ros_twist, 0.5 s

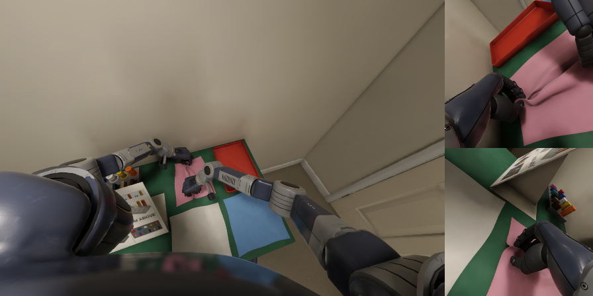R 302 213 18, -1 2 -100, -42 91 3, 18, tips 15 31 125, 21 64 126, 4 64 125, -12 63 122, -28 63 109. L 461 310 16, -1 0 -100, -50 87 1, 0, tips 17 -48 120, 25 -61 126, 3 -61 126, -12 -53 121, -28 -55 109. Base. Head 12 56. Camera 102 15 795, 55 12 -83, 21 -98 0

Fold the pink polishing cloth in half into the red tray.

right_twist: {linear: {x: 0.003, y: -0.011, z: 0.002}, angular: {x: 0.05, y: 0.04, z: 0.01}}
right_gripper: {position: 0.038}
right_thumb: {thumb_x: 0.000, thumb_y: -0.014, thumb_z: 0.000}
right_index: {index_x: 0.000, index_y: 0.016, index_z: -0.001}
right_middle: {middle_x: 0.000, middle_y: 0.013, middle_z: 0.000}
right_ring: {ring_x: 0.000, ring_y: 0.018, ring_z: 0.000}
right_little: {little_x: 0.002, little_y: 0.015, little_z: 0.000}
left_twist: {linear: {x: 0.000, y: 0.000, z: 0.000}, angular: {x: 0.00, y: 0.00, z: 0.00}}
left_gripper: {position: 0.000}
left_thumb: {thumb_x: -0.004, thumb_y: 0.011, thumb_z: 0.008}
left_index: {index_x: 0.000, index_y: -0.005, index_z: 0.005}
left_middle: {middle_x: 0.000, middle_y: -0.002, middle_z: 0.002}
left_ring: {ring_x: 0.000, ring_y: 0.003, ring_z: 0.000}
left_little: {little_x: 0.000, little_y: 0.000, little_z: 0.000}
cmd_vel: {linear: {x: 0.000, y: 0.000}, angular: {z: 0.000}}
head: {pan: 0.00, tilt: 0.00}
